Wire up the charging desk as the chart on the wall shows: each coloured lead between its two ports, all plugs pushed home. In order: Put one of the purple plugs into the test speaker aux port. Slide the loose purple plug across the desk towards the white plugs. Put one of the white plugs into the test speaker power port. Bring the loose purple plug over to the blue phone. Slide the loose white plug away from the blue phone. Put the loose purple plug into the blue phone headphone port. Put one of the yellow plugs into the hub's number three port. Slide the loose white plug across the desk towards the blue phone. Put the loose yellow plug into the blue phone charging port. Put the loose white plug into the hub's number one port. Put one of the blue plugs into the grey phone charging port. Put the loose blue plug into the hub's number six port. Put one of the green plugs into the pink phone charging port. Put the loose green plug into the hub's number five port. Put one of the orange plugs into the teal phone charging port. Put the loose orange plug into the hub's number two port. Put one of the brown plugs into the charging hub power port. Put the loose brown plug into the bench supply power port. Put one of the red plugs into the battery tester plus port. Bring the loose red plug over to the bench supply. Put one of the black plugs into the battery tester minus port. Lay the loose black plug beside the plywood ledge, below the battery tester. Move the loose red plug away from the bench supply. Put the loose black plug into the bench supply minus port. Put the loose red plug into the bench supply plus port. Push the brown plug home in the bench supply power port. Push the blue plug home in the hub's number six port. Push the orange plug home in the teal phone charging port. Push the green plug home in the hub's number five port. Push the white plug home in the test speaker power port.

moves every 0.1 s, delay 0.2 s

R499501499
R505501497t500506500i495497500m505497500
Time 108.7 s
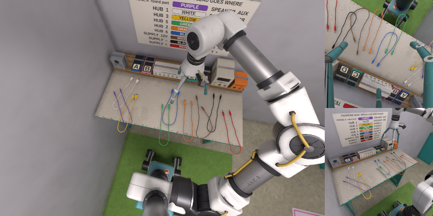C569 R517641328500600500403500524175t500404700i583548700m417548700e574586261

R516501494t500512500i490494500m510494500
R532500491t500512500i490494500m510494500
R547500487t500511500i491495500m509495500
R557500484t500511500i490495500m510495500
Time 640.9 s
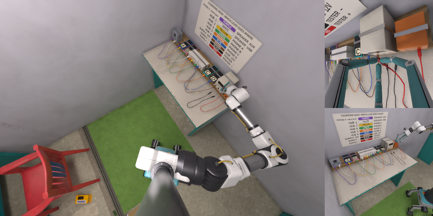C569 R621744393511578561484562424006t500489698i507505698m492504698e627685258

R504500502t500499501i501501501m499501501
Rt500498501i501501501m499501501
Rt500501500i498499500m502499500
Rt500499500i501500500m499500500
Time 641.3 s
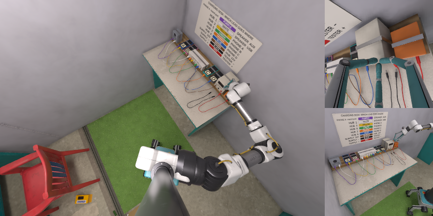C569 R626744395516580558479560423006t500489699i508505699m493504699e626686262

R495501498t500502499i497498499m503498499
R487502492t500501501i500500501m499500501
R476505485500503500500t500501500i498499500m502499500
R465508479500510500500t500501499i498498499m503499499
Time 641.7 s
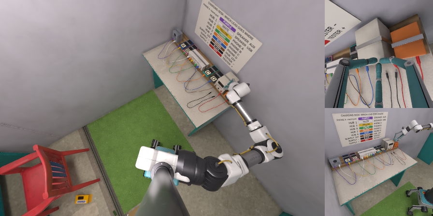C569 R625745394516580558479560423003t500490699i506504698m494503698e625686262

R459513477501517500500t500502500i501500500m499501500
R460524480501522500500t500503500i497498499m503499499
R466534485501524499500t500502500
R474544491500524499500t500499501i501501501m498501501
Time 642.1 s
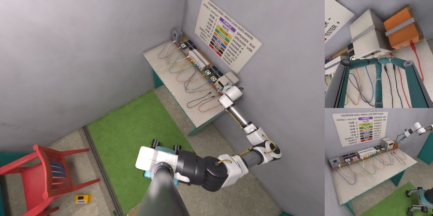C569 R614748387525579556467561428001t500492699i506503699m494503698e624691261

R480548495500524499500t500499501m498501501
R484551497500524499500e476531520
R486552498501523499500
R489554498501519499500
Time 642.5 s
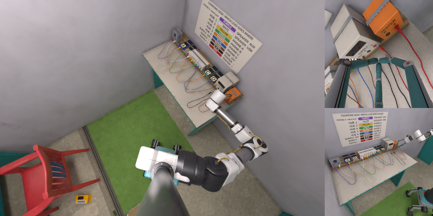C569 R608764384539579547449561439003t500491700i507504699m493504699e616703269

R491553498500513500500
R495547497500507500500
R497536498
R498521498
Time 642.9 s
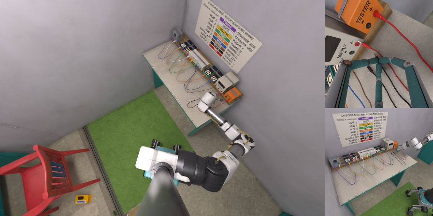C569 R606781383547579539439561450003t500491700i507504699m493504699e608712273

R497510497
R494503493
R490503487i501503501
R485502481i501504501m499504501
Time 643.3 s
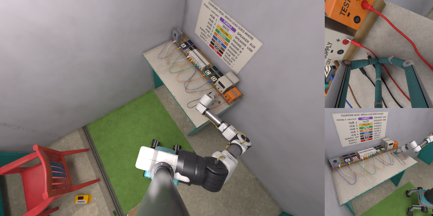C569 R606786382548579539439562451002t500491700i506501699m493501699e607714273

R483502477
R481502475i501505501m499505501
R482502475
R482502476i502506502m499505502
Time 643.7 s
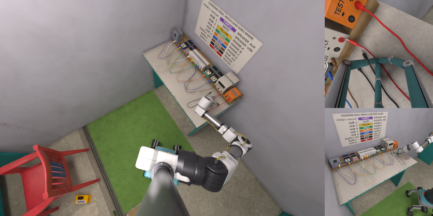C569 R601786376548579539439562451002t500491700i506502699m493502699e608715269

R484503478m499505502
R486503481m499506502
R489500485499501499500t500497500i506508502m496508502
R491491490500504498500t500491500i512512502m490512501
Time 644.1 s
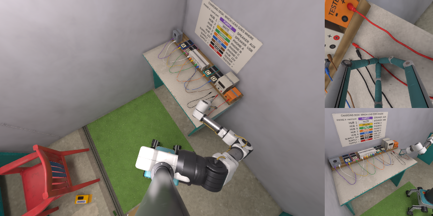C569 R596785370548578540439562451002t500491700i506503699m493502699e609716266

R492481499502508496500i514512501m488513501
R489471511504512493500i512510501m490510500
R485465524505515491500i503500500m497500500
R482465532505517489500i497495499m502495499
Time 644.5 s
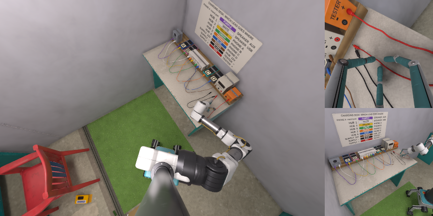C569 R594780369553576537438565457031t500482700i520515700m482515700e606717269

R481469535505516490500i495494499m504494499
R483475531505514491500i496496499
R486481523504510493500
R492489513
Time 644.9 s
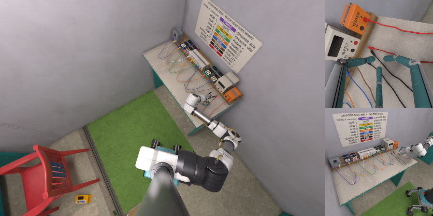C569 R590769378567567530439574472024t500482700i516509700m484510699e593720284

R496495505501503498500
hold
hold
hold
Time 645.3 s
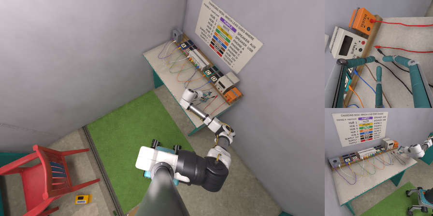C569 R589766381571564528440577476023t500482700i515509699m485509699e589720288

R508506502
R518511506500499500500
R531519511500498500500
R540525515
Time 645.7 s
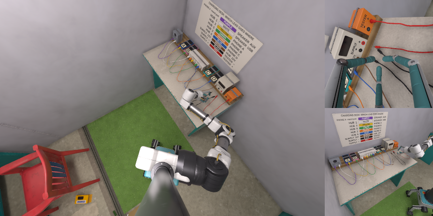C569 R591767382571564528440577476023t500482700i515509699m485509699e590720288

R544530516
R542532515
R530532511
R517529506
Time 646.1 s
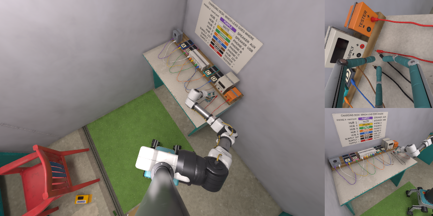C569 R605777388571564529441577476023t500482700i515509699m485509699e592719287

R505522502
R500514500t500503500i498499500m502498500
R498508499t500506500i496498500m504497500
Ri496498500
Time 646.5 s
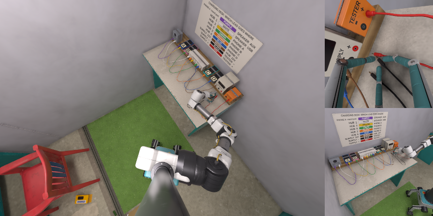C569 R609784389571564529441577476021t500483700i515508699m485508699e591720287

R499504499t500505500i496499501m504499501
R499504500t500501499i499501500m501501500
Rt500504499i495499499m505499499
hold
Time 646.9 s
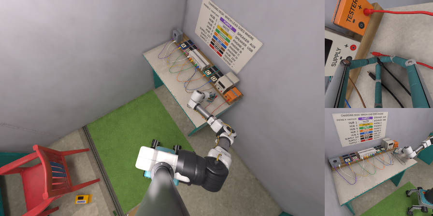C569 R609785390571564529441577476009t500490700i511504699m489504699e591720287

R500501499t500504499
R500498499
R499495499
R498491498m504500499
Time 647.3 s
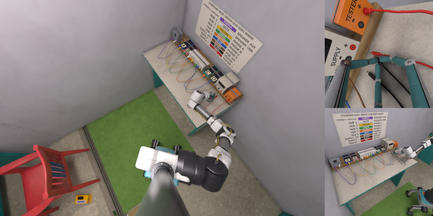C569 R609785390571564529441577476007t500491699i510503699m490503699e591720287

R496485497t500501500i495499498m505499498
R495481497
R495485497
R497491498
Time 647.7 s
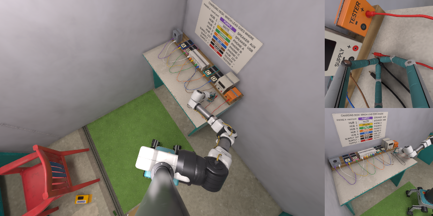C569 R608781389571564529441577476006t500493699i510504699m490504699e592719286

hold
hold
hold
R499491500
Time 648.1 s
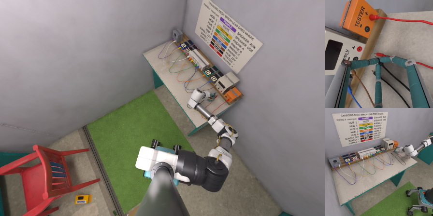C569 R608779388571564529441577475006t500493699i510504699m490504699e593719286

R499481500
R499467500500498500500e517485498
R499460499499496501500
R500459498498491502500
R501463497497486503500t500499500
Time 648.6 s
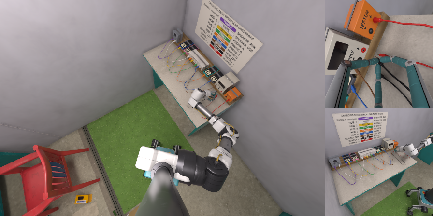C569 R608773388570564530441576475006t500493699i510504699m490504699e596716286

R501467497496482503500
R502468497496481503500
R503468498495480503500t500502500i496500499m504500499
R506469497495480504500
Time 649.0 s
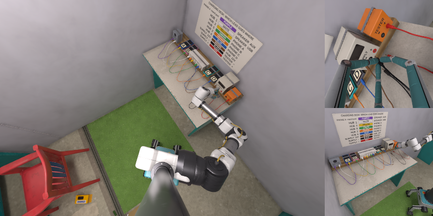C569 R608760389563568538443574463007t500492699i510504699m490504699e606709281

R510470496495480504500
R514472495496480504500i495499499m504499499
R519474496496480504500i495498498
R522478496496480504500t500500499
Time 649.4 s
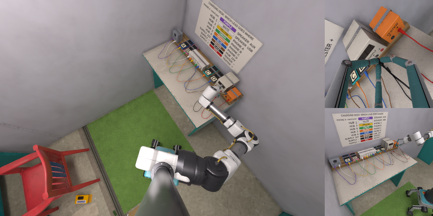C569 R609750388550572547451569447006t500493699i510505699m490505699e616700273

R526481500496480504500m505498498
R527486503495480504500i496499499
R528491508495480504500
R528495511496480504500m505499499
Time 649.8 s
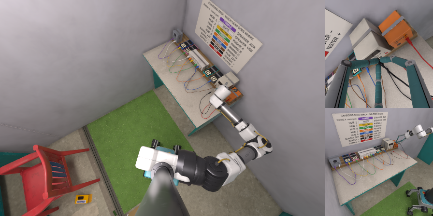C569 R616744389535577553462564433006t500493698i510504699m490504699e623691265

R527502512496480504500
R524507511496481504500
R516507507498486503500t500501500m504499498
hold
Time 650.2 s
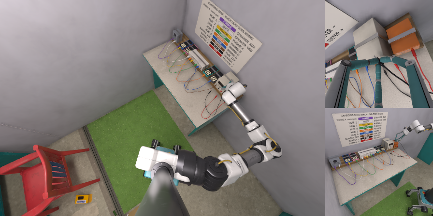C569 R624743393519581555476558423006t500493698i510504699m490504699e626685263

hold
Rm504499499
hold
hold
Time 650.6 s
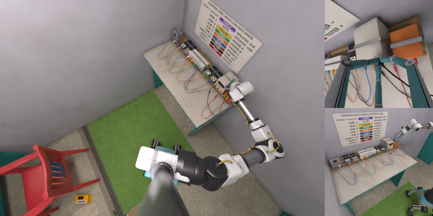C569 R627744394512582556482557420006t500493698i510504699m490504699e626684263

hold
R499506499495500500500
R499511498492499501500i497499499m503499499
R499511499492499501500i499500500m501500500
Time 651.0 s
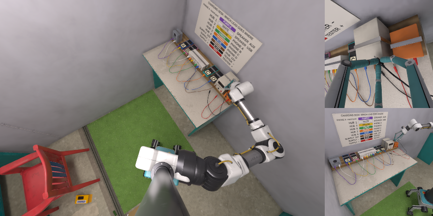C569 R627744394512582556482557420006t500493698i510504699m490504699e626684263

Rt500499500i501500500m499500500
Rt500498500i502501500m498501500
Rt500498500
R499502499
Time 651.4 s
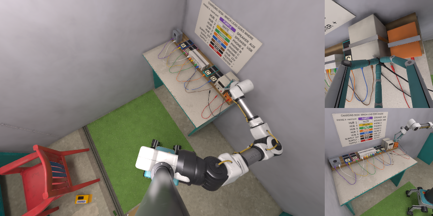C569 R627747393511586550482551416007t500492698i511504699m490504699e625684266

R499502499
R499502498m501500500
R499503497501500500500
R499505496507500498500
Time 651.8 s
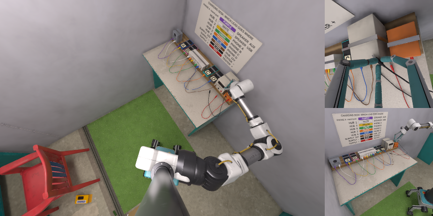C569 R627748393511586549482550416010t500491698i512505699m488505699e625684266

R499507495513501497500
R499508494518501496500
R498509495520501496500
R498509496521500495500
